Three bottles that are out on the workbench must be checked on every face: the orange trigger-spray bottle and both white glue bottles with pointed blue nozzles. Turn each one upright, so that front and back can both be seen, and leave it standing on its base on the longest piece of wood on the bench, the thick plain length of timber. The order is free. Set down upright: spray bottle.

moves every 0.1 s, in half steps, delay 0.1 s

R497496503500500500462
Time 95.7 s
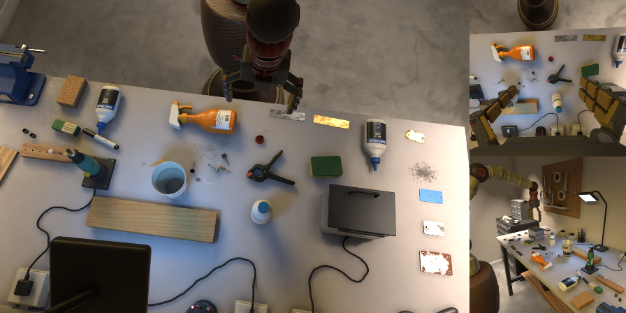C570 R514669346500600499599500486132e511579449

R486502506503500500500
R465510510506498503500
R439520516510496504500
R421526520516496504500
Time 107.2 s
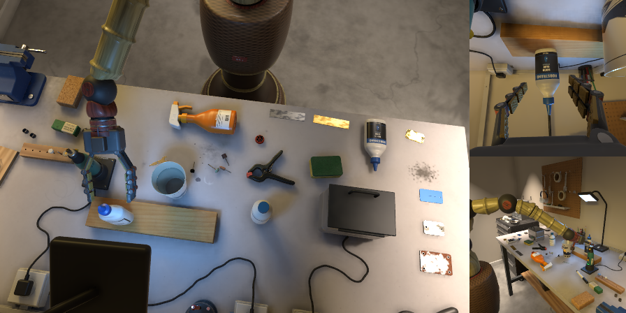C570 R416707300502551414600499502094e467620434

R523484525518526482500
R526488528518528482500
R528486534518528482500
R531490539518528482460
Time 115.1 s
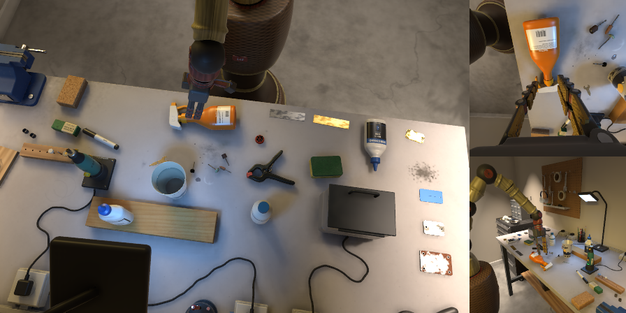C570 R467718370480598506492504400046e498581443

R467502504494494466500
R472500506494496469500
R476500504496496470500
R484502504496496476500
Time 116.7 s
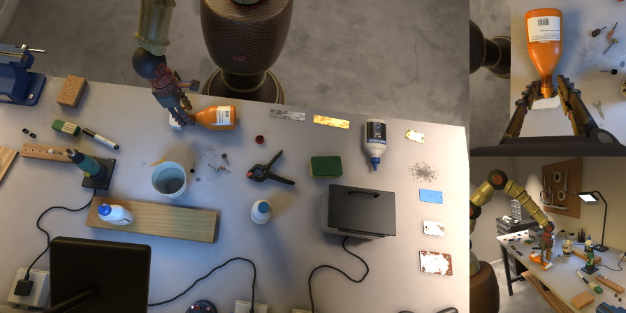C570 R460734371519598499498500400046e480590436

R506522503
R504510501
hold
hold
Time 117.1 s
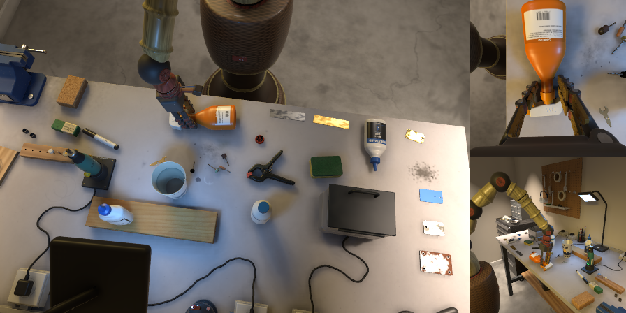C570 R461739371519598499498500400046e479592433

R500496503500500500472
hold
hold
hold
R501498501
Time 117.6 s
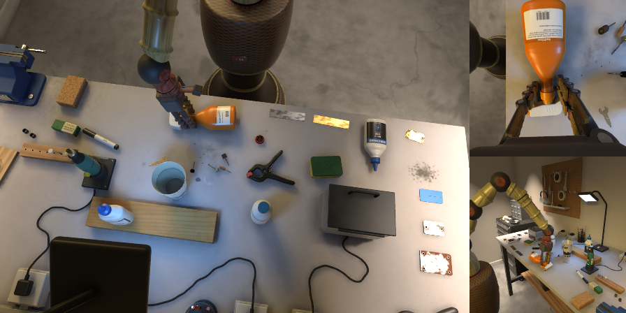C570 R461739371519598499498500400042e479592433

hold
hold
hold
hold
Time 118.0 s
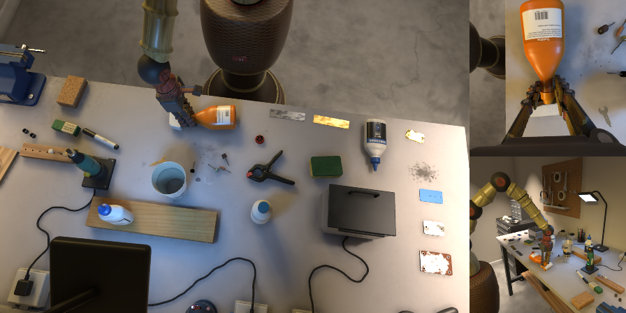C570 R461739371519598499498500400030e479592433

hold
R503492503500500508500
R506484503500500517500
R510474501501498524500
R513462501502498527500
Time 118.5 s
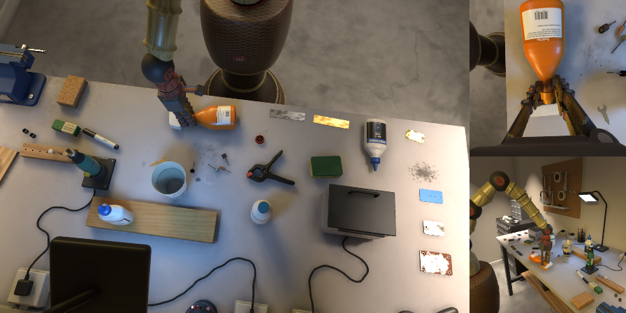C570 R461738371513599499497499400030e482591434

R516454501502500533500
R518448501500500534500
R524448501500500534500
R525450500500500534500
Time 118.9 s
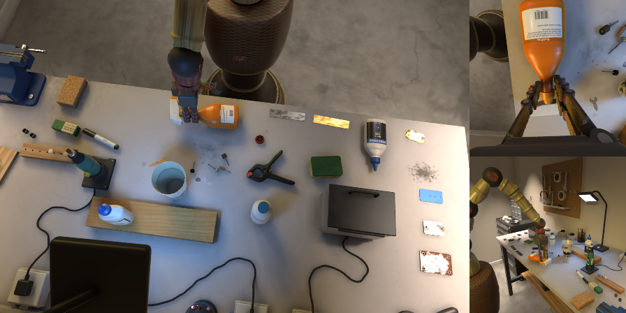C570 R464731371489599500498500400030e493585439

R528454500502500535500
R528456500502500535500
R530456501502500535500
R533454501500500534500
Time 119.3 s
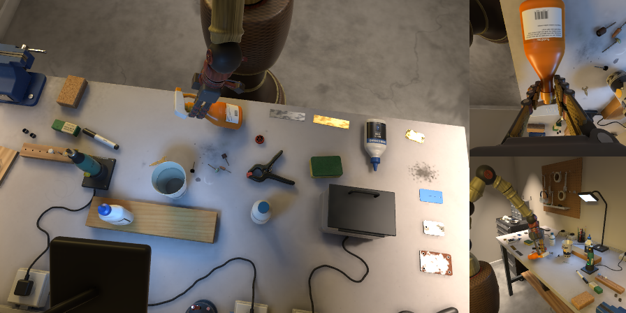C570 R470722371462593500498499400030e504582442

R535446501500500534500
R537438503502500533500
R535432501502500533500
R533432501502500530500
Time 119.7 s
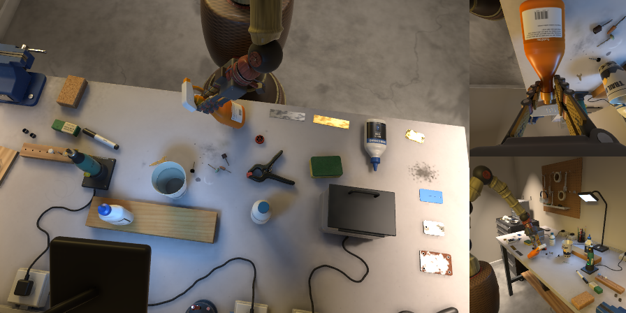C570 R478712371439579500498499400030e514582443

R528440503501500524500
R521452501500500517500
R510470501499500510500
R501486501500500503500
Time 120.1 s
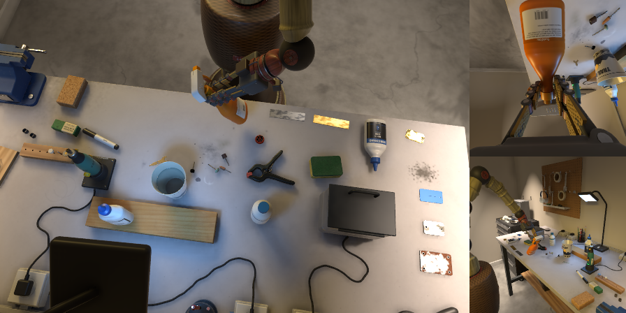C570 R484700371425566501498499400030e521581444

hold
hold
R500496503
hold
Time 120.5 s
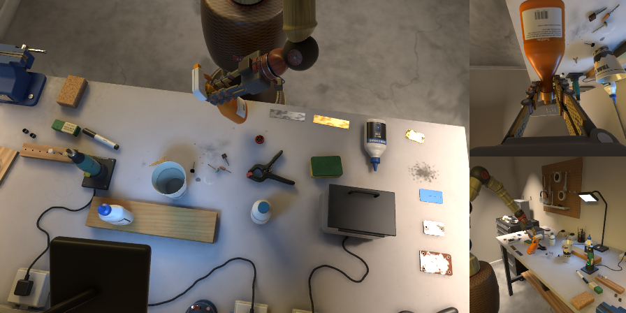C570 R484699371424565501498499400030e521581444

R499496504
R496496504
hold
hold
